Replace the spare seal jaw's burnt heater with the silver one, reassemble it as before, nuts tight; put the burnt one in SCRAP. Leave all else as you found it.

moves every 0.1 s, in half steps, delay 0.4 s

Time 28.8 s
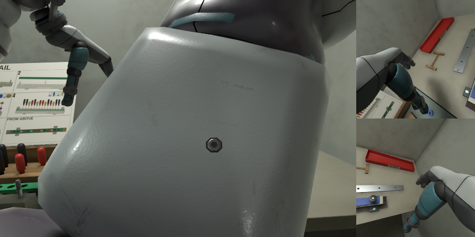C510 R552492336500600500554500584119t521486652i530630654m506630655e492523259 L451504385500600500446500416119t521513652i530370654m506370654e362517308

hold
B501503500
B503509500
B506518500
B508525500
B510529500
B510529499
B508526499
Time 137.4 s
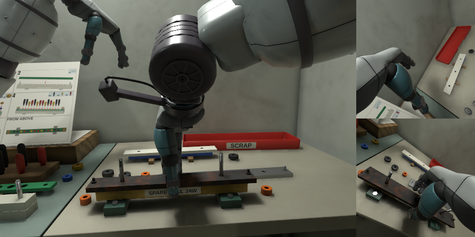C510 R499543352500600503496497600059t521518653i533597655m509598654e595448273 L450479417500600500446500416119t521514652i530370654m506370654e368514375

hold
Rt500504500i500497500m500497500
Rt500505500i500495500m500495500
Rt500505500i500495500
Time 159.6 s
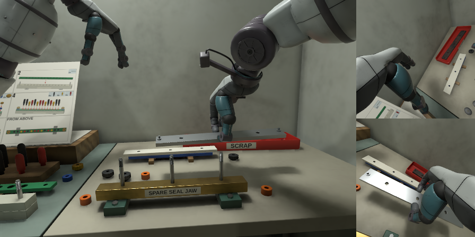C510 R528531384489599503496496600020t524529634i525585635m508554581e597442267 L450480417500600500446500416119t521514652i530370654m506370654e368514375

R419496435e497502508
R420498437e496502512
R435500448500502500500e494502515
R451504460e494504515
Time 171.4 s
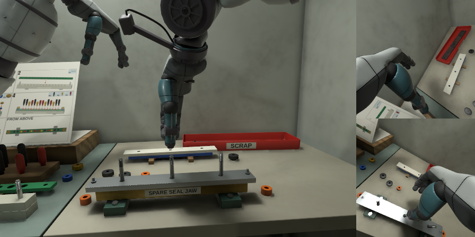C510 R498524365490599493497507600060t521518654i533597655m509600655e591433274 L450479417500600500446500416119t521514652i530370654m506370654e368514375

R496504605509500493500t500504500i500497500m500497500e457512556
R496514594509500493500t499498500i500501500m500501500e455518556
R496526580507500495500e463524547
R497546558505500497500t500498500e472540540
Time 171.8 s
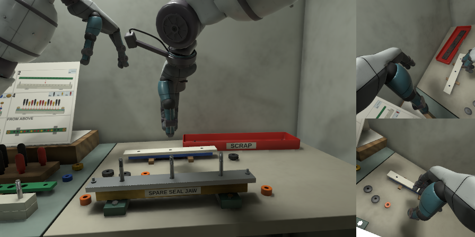C510 R497524387494600497496503600054t522521653i533595655m509596655e582433288 L450479417500600500446500416119t521514652i530370654m506370654e368514375

R500562538505500497500e481542530
R501562520
R501550506
R500528500
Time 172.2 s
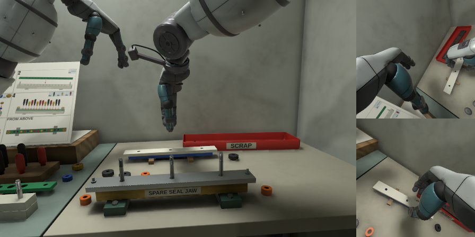C510 R496526407498600501496499600051t521522653i533594654m509594654e573436299 L450479417500600500446500416119t521514652i530370654m506370654e368514375

hold
hold
hold
R500514500
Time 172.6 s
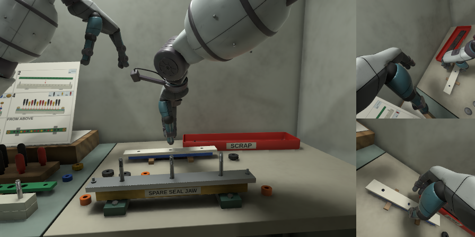C510 R496538413500600502496498600053t521522653i533594654m509595654e570444304 L450479417500600500446500416119t521514652i530370654m506370654e368514375

R500528500500498500500
R500536500e499520504
R500532500e500514502
R500526500
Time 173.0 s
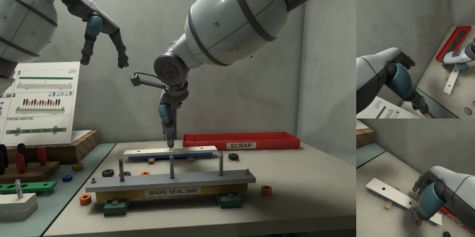C510 R496539413500600503496497600053t521522653i533594654m509595654e570445304 L450479417500600500446500416119t521514652i530370654m506370654e368514375

R500518500
hold
hold
hold
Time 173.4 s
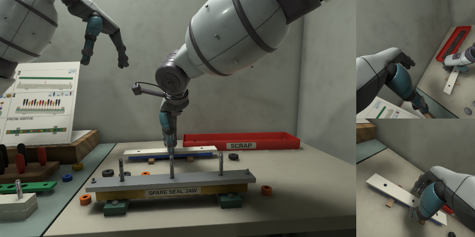C510 R496545413500600503495497600053t521522653i533594654m509595654e570449305 L450479417500600500446500416119t521513652i530370654m506370654e368514375

hold
Rt500504500i500497500m500497500
Rt500505500i500496500m500495500
Ri500496500
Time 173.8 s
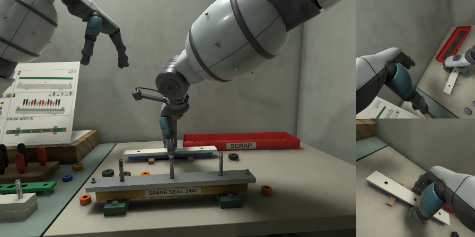C510 R496548413500600503496497600053t521522653i533594654m509595654e569451306 L450479417500600500446500416119t521514652i530370654m506370654e367514375

Rt500504500i500496500m500495500
Rt500504500i500496500m500495500
Ri500496500m500495500
Rt500499500i500496500m500495500
Ri500496500m500495500
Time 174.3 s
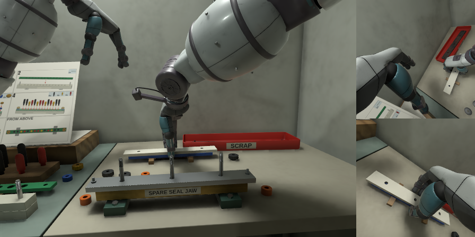C510 R496548413500600503496497600044t521526653i533590654m509590654e569451306 L450479417500600500446500416119t521514652i530370654m506370654e367514375

Ri500496500m500501500
Ri500496500
Rt500501500i500501500m500499500
Rt500509499i500498499m500494499
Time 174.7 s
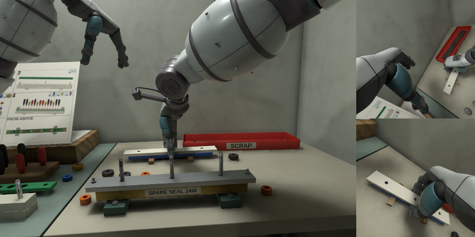C510 R496548413500600503496497600037t521527653i533585654m509584655e569451306 L450479417500600500446500416119t521514652i530370654m506370654e367514375

Rt501518496i499493498m500490497
Rt502523494i499490497m500489496
R500492500t502521495
R500476500t502521495i499489497m499489496
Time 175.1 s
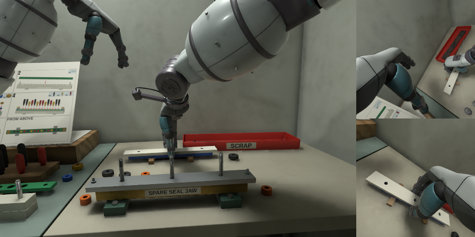C510 R496548413500600503496497600037t521526653i533583654m509584655e569451306 L450479417500600500446500416119t521514652i530370654m506370654e367514375

R500452500e503468492
R500430500e503452490
R501416496e504444484
R502416488e507446481
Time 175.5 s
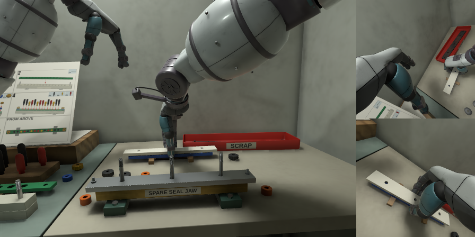C510 R496547413500600503495497600032t522530653i534583654m509582654e570450305 L450479417500600500446500416119t521514652i530370654m506370654e367514375

R502430470e516454472
R503450452e523462465
R503468430e533470456
R504486410e540480449
